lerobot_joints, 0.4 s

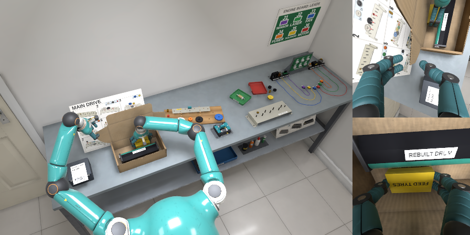R joints 132 43 -81 77 94 -87 -27, 616 -25 42, 18 1 -98, -1 100 1, 83, tips 0 -52 146, 12 48 146, -12 48 146. L joints 130 70 -55 75 -79 96 -135, 634 207 241, 32 -33 -89, -95 -13 -30, 34, tips 0 26 146, 12 -25 146, -12 -25 146. Torso joints 298. Base. Camera -315 150 1345, 60 -26 -76, -39 -92 1
{"right_j1.pos": 131.7, "right_j2.pos": 42.9, "right_j3.pos": -80.6, "right_j4.pos": 77.5, "right_j5.pos": 93.6, "right_j6.pos": -87.0, "right_j7.pos": -26.9, "right_grip.pos": 66, "right_thumb_x.pos": 0.0, "right_thumb_y.pos": -52.2, "right_thumb_z.pos": 145.5, "right_index_x.pos": 11.5, "right_index_y.pos": 48.1, "right_index_z.pos": 146.5, "right_middle_x.pos": -11.5, "right_middle_y.pos": 48.2, "right_middle_z.pos": 146.5, "left_j1.pos": 130.1, "left_j2.pos": 69.7, "left_j3.pos": -54.6, "left_j4.pos": 74.6, "left_j5.pos": -79.1, "left_j6.pos": 96.1, "left_j7.pos": -135.2, "left_grip.pos": 27, "left_thumb_x.pos": 0.0, "left_thumb_y.pos": 25.8, "left_thumb_z.pos": 145.5, "left_index_x.pos": 11.5, "left_index_y.pos": -25.2, "left_index_z.pos": 146.1, "left_middle_x.pos": -11.5, "left_middle_y.pos": -24.8, "left_middle_z.pos": 146.3, "t1.pos": 297.8, "forward.pos": 0.0, "left.pos": 0.0, "turn_left.pos": 0.0}

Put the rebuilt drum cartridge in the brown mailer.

{"right_j1.pos": 129.9, "right_j2.pos": 42.8, "right_j3.pos": -80.9, "right_j4.pos": 78.4, "right_j5.pos": 92.2, "right_j6.pos": -85.5, "right_j7.pos": -26.3, "right_grip.pos": 54, "right_thumb_x.pos": 0.0, "right_thumb_y.pos": -38.2, "right_thumb_z.pos": 144.5, "right_index_x.pos": 11.5, "right_index_y.pos": 36.1, "right_index_z.pos": 146.5, "right_middle_x.pos": -11.5, "right_middle_y.pos": 36.2, "right_middle_z.pos": 146.5, "left_j1.pos": 130.1, "left_j2.pos": 69.6, "left_j3.pos": -54.6, "left_j4.pos": 74.6, "left_j5.pos": -79.1, "left_j6.pos": 96.0, "left_j7.pos": -135.2, "left_grip.pos": 27, "left_thumb_x.pos": 0.0, "left_thumb_y.pos": 26.1, "left_thumb_z.pos": 145.6, "left_index_x.pos": 11.5, "left_index_y.pos": -25.5, "left_index_z.pos": 146.2, "left_middle_x.pos": -11.5, "left_middle_y.pos": -24.4, "left_middle_z.pos": 146.3, "t1.pos": 297.8, "forward.pos": 0.0, "left.pos": -0.2, "turn_left.pos": 0.0}
